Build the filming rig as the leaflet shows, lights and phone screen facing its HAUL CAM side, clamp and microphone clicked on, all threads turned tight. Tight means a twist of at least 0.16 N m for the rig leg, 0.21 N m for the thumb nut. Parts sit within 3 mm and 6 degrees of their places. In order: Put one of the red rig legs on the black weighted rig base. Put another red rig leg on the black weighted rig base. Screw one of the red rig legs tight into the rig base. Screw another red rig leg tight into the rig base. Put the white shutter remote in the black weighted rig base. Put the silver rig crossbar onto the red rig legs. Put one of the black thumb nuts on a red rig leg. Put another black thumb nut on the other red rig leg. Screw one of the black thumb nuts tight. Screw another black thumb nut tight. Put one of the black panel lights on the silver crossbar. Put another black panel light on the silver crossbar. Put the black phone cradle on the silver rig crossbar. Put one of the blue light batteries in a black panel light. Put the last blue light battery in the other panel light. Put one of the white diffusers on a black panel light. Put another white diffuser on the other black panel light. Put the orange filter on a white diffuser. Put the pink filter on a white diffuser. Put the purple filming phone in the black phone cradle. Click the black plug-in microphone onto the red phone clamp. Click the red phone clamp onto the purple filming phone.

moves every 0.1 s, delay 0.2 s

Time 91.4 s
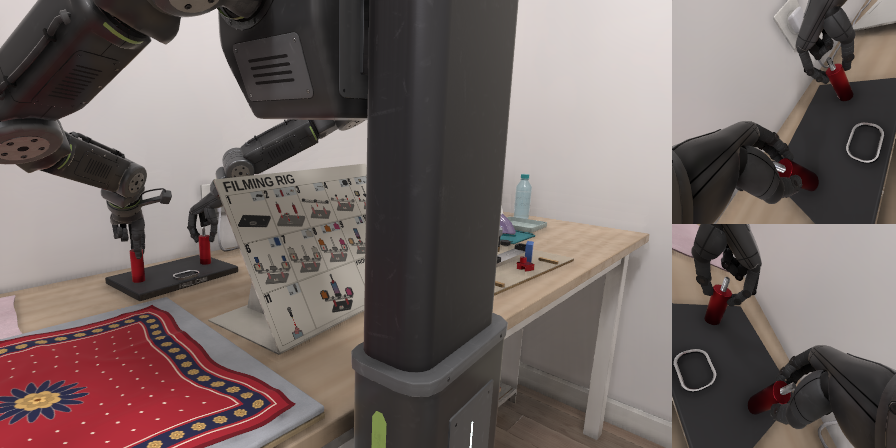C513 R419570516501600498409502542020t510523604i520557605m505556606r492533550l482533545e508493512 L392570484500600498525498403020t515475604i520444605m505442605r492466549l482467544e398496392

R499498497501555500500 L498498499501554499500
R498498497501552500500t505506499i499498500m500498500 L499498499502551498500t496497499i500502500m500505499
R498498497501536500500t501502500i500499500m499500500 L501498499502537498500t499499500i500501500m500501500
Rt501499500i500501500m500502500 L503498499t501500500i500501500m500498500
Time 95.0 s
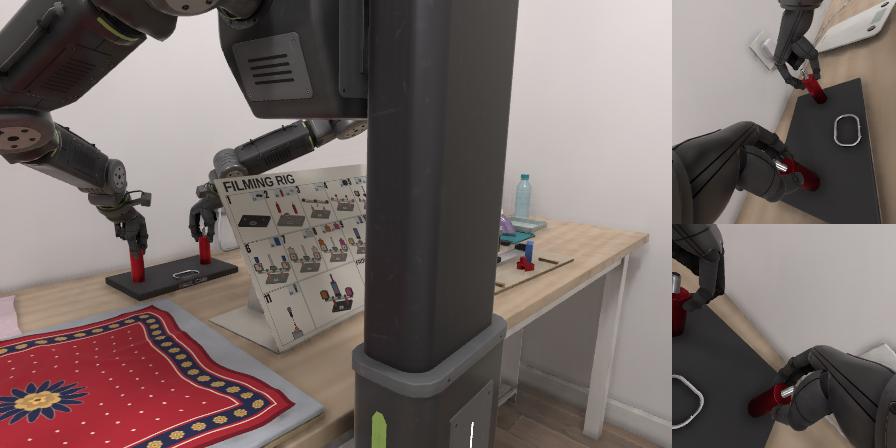C513 R418570516499600500421499561018t507522604i521553605m506554605r492534548l482534544e507495510 L391569484500600500505500400017t519474604i520444606m504444604r492466548l482466544e398495392

Rt513518495r500501499
Rt507510498i499497499m500495498 Lt496485495i499511497m501506498
Rt499501500i500499500m500499500r500499500 L501499499500500500500t500498500i500501500m500501500r501501501l500501501
Rt498499500i500499500m500501500 Lt500501500i500499500m500499500
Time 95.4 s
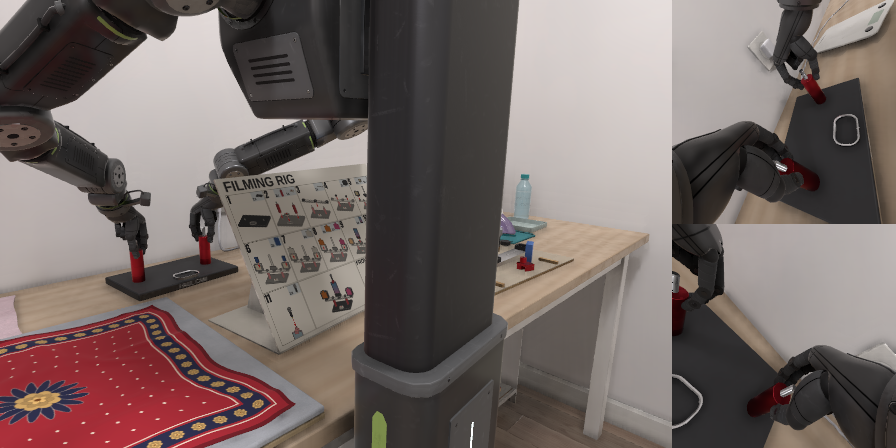C513 R419570517499600500421499561019t509522604i520554605m506554605r492535547l482535543e507495510 L391569484500600499505499400018t518474604i520444606m504444604r491465547l482465543e398495392

Rt499499500i500501500m500502500 Lt500501500i500498500m500498500
R501499498500492499500t500499500i500502500m500503500 L502499498500492500500t499501500i500498500m500498500
R501499498500475499500t500498500i500503500m500503500e500487507 L502500498500476500500t499502500i500498500m500497500
R501500499500461499500t502496500i500505500m500505500r500500502l500500501 L502500499500462500500t497506500i500497500m500495500r500500502l500500501
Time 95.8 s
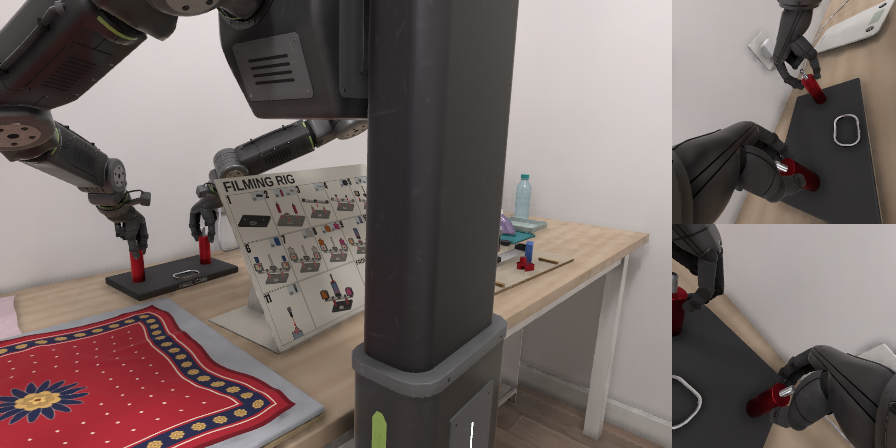C513 R418570516499600500421499561023t507520605i521555605m506556605r492534547l482535543e507495510 L391569484500600499505499400022t519477604i520442606m504442605r492466548l482466544e398495392

R501499499500456500500t504497500r500500504l500498505 L501499500500456500500t496505500i500498499m501495500r499500503
R501499500499457501500t505504500i499499500m500498500r500499508l501498507 L500498500501457501500t494499500i500504499m501499500r499500506l501501506
R501497501500469502500t504508500i499495500m500494500e487477504 L500498500501467501500t496495500i500506500m501507501r499500505
R500497501500482502500t502507500 L500499500i500505500m501511500r500500504
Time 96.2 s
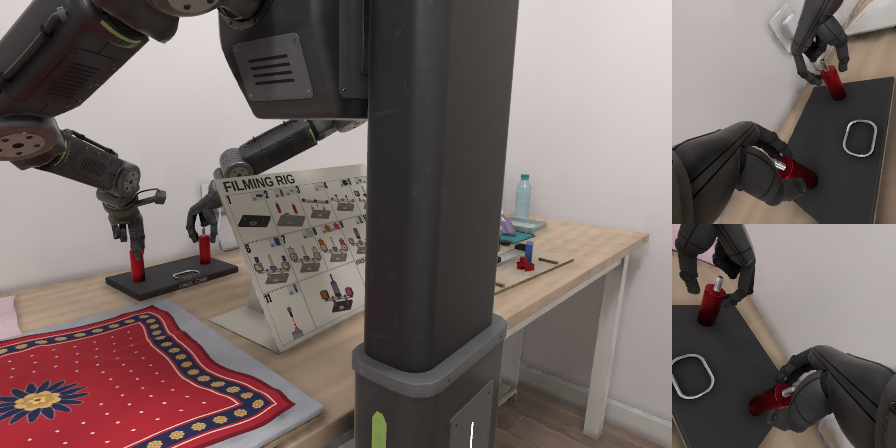C513 R418570516501600500403501525031t510517605i521560605m506561606r492534550l482533546e506488513 L392570483501600499543498410031t516481604i520439605m504437605r492466551l482466545e401501391

Rt501503500i500495500m500495500 Lt499496500i500499500m500505500
Rt500511497i500496499m499495498r500501500 Lt501492498i499506498m500503498
Rt501526491i499490497m499490495r500500498l500500498 Lt503478492i498513496m499509495r500500498l500500498
Rt503537482i498485494m499484492 Lt503474490i498515496m499512495
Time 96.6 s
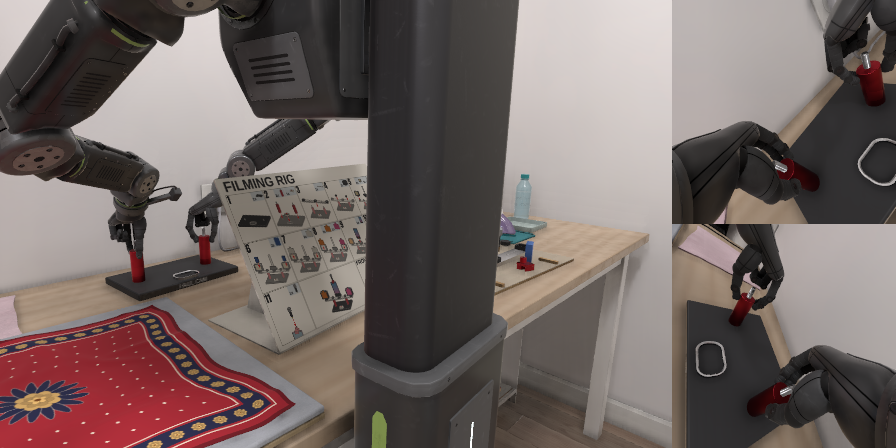C513 R418570516500600500400500503022t514520605i520555605m506555606r492533556l482533550e504484514 L391569484501600500562499421023t512478605i520442606m505442606r492466556l482467550e403503392

R501498498500503500500t503537482i497484494m499484492r500500497l501500498 L501499499500502500500m500513495r500500497
R501498498500506500500t503537481i497482493m499483491l501500498 L500499499500505500500l501500498
R501498498500508500500t503536482i497483493m500483492r500500498 L500499499500508500500r500500498
R500498499500510500500t503534484i498484494m500484493r500500498l500500498 L500499499500510500500r500500498l501500498
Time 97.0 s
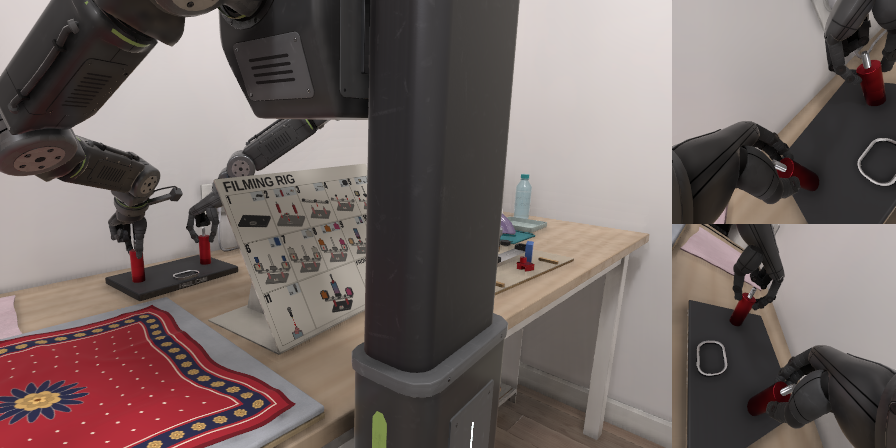C513 R419570516500600500400500504019t513523604i520555605m504554605r492534553l483533548e504484514 L392569484501600500561499421019t512475604i520444605m505443605r492466553l482467548e403503392

R500498499500510500500t503530487i498486495m500485494r500500498l500500498 L501499499501510500500
R500498499500510500500t503527489i498488496m499487494r500500498 L501499499501510500500t502475490m499511496r500500498l500500498
R500498499500510500500t503523492i497490497m500489496r500500498l500500498 L501499499500510500500t501474489i498514495r500500498
R500498499500510500500t503519494i498492498m499491497r500501498l500501498 L501499500500510500500t501471487i497517494m499513495r500500498
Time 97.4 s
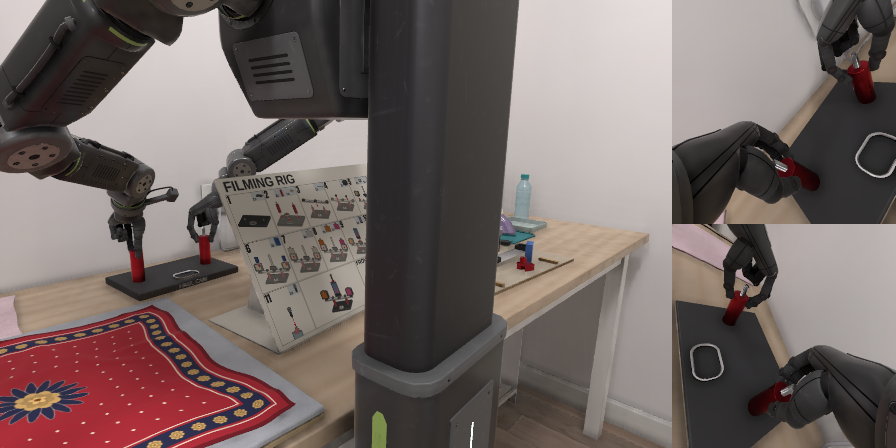C513 R419570516500600499401500515019t511523604i521554605m505555605r492533550l483533545e505486514 L391569484501600500553500415019t514476604i520444605m506444605r492466551l483467546e401502391

R501498499501511500500t504517495i498494498m500492497 L501499500500510500500t501468484i497518493m500515494r500499498l500499499
R501498499501510500500t505516495i499495498 L501499500500510500500t501466482i497520492m500515493
R501498499500510500500r499501499l500501499 L501499499500511500500
R501498500500510500500t507520494i498493498m499490496 L501499499500511500500t500467483r499499499l500499499
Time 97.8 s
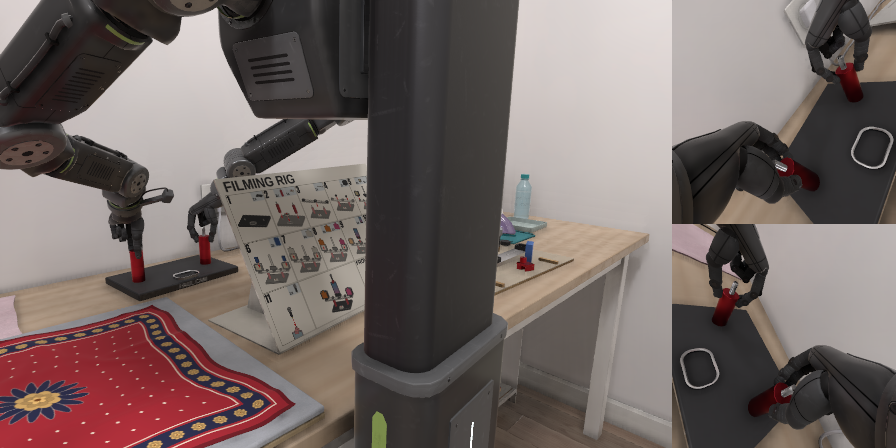C513 R418570516500600500403500526020t509522604i520554605m506555606r492534548l482534543e506488513 L391569484501600500543500410018t516475604i519444605m504444605r492466548l482467544e400500391

R501498500500511500500t508528490i498489497m499486494 L501499499500511500500t499467484m501514494
R501498500500511500500t509532486i497487495m498484492r500501499e497503498 L502499500500510500500t497468484i499520493
R501498500500511500500t509531487 L502499500500510500500t496469485i499519493m501513495r500499499l500499500
R501498500501510500500t510530488i497488496m499485493 L502499500500510500500t495470486i498518494m501512495
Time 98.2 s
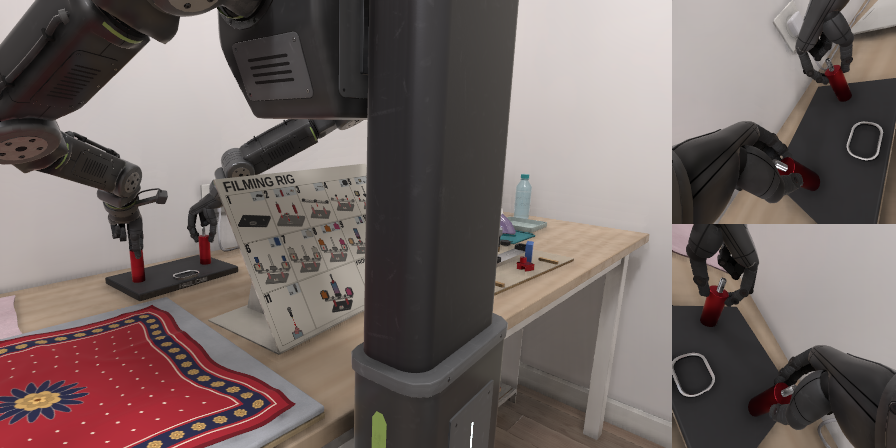C513 R418570516500600499408500538019t508523604i521553605m506555606r491535547l482535543e507490513 L391569483501600500531499405018t518475604i520444605m504445605r491465547l482465543e399499391

R501498501501511500500i498489496r500501500 L503499500500511500500t494472487i497516494m501511495
R501498501500511500500t512529488m500486494 L502499500500511500500t493474488i497515495m501510496e498492504
R501498500500511500500t512527490i498490497m499487495 L502499500500511500500t492475489
R501498500500510500500t513525491i498491497m499488495 L502499500500511500500
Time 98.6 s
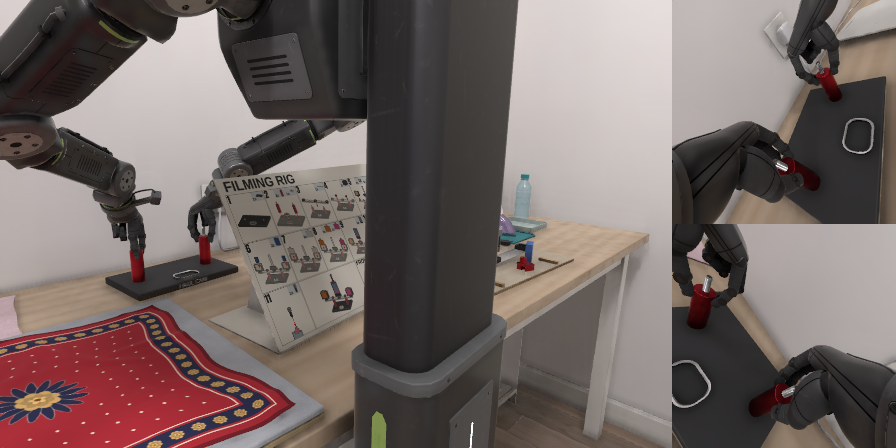C513 R418570516500600500412500547019t507523604i520553605m506555605r492536547l482535543e506492512 L391569484500600500521499402017t518475604i521445605m504445605r491464547l482465543e399497391

R501498499500510500500t513523492i498492497m500489496 L502499500500511500500t491474488
R501498499500510500500t513522493m500490496 L502499500500511500500
R501498499500511500500t513521493 L501499499500510500500
R501498499500511500500 L500499499500510500500
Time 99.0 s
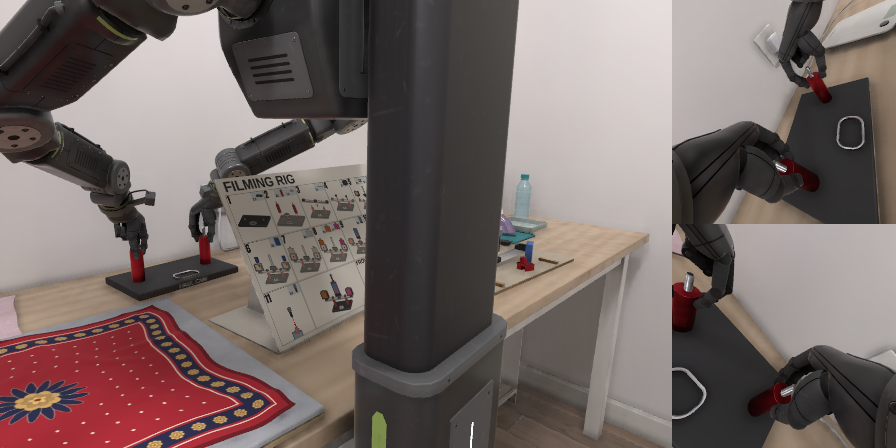C513 R418570516500600500418500557019t508523604i520554605m506555605r492536547l482535543e506493511 L392569484500600499510499400017t517475604i521446605m504444605r491464547l482465543e398495392

R501498499500511500500t514521493 L500499499500510500500t490474488i498512496m501511495
R501498499500511500500t514523492i497490497m499489495 L500499499501511500500
Rt514524491i497489496m499488495 L500499499501509500500
R500498499501505500500t514525491 Lt490475489i498509497
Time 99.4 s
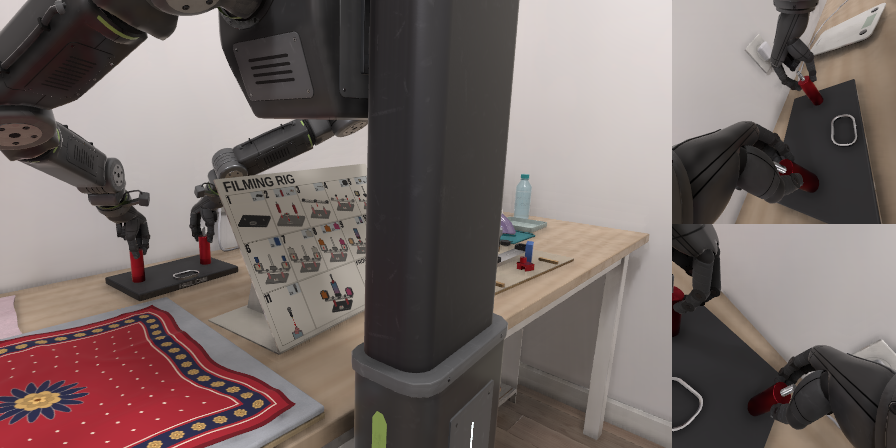C513 R419570516500600499425500566019t508523604i520554605m506555606r492536547l482535543e505494510 L392569484501600499499499400016t517475604i521447605m504444605r491464547l482465543e398495393

Ri498488496
Rt514526490i498487496m498487495
R500499498500501500500 Lt489475489i498508497m500511496
Rt514525490m499489495
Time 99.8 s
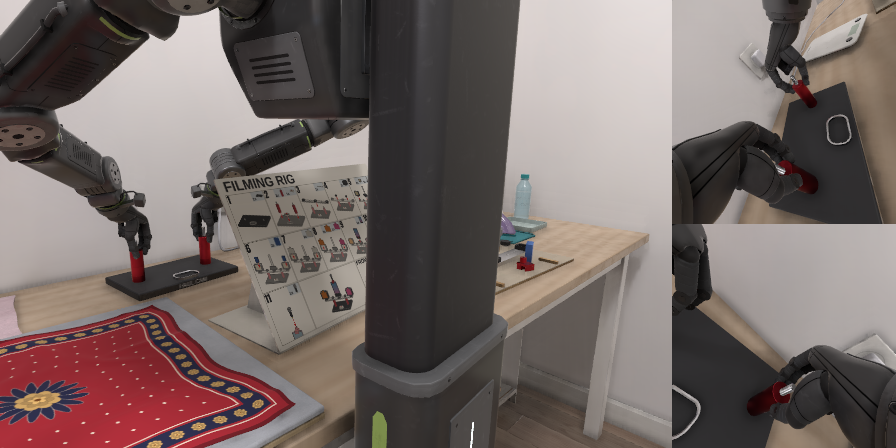C513 R419570516500600500428500570019t509523604i520555605m506555605r492536547l482535543e505495510 L392569484501600500493500400016t517475604i521449605m505444605r491464547l482465543e398496393

Rt510517495i498491497m500493497 Lt494484494i499505498m500507497
Rt502504499i500498499m501499499 Lt498496499i500501500m500502500e499497503
Rt500499500i500501500m501501500 Lt500501500i500499500m500499500
Rt500498500i500501500m500501500 Lt500501500i500499500m500499500
R500499498500495500500t501498500i500502500m500502500 L499499498499495500500t499501500i500498500m500498500
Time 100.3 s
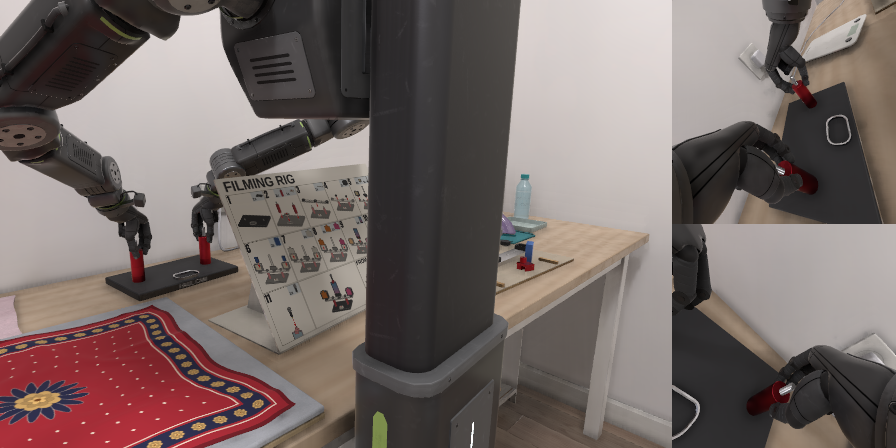C513 R419570516500600500429500570021t509522604i520556605m505555605r492536547l482535543e505495510 L392569484501600500492500400018t518476604i521448605m505443605r491464547l482465543e398495394

R500499498500480500500t501498500i500502500m500502500 L499499497499480500500t498502500i500497500m500497500
R501499499500466500500t502495500i500505500m500506500r500500501l500500501e505484510 L500499498499466500500t497505500i500493500m500495500r500500501l500500501
R501499499500455500500t503496500i500503500r500500503l500499504 L501499499500455501500t496505500i499493500m500497500r500503503l500502504
R501498500500456500500t503506500i500496500m501495500r500497508l500498507 L501498500501456501500t496496500i498499500m500505500r500502508l501503507
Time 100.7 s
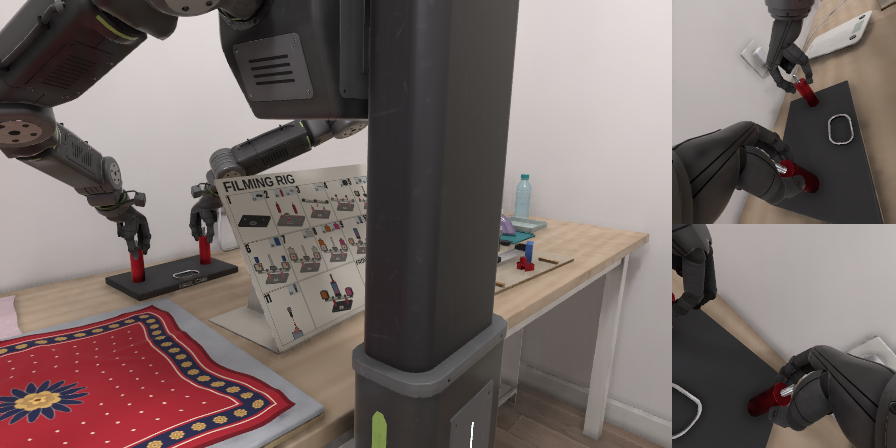C513 R418570516500600500421500562026t509519604i520559605m505557605r492536547l482535543e506493511 L391570484501600499503499400024t517478604i521444605m505440605r491464547l482465543e397494393

R501498501500469501500t502507500i500495500m501495500 L501498501502468501500t497495500i499499500m500505500r500501507
Rt501506500i500495500m500494500 Li500499500m500505500
R501498501t500502499i499497500m500498499 Lt500499500i500499500m500501499
Rt500517495i499493498m500492497r500501499l501500499 Lt502484495i499508499m500507497r500500499l500499499
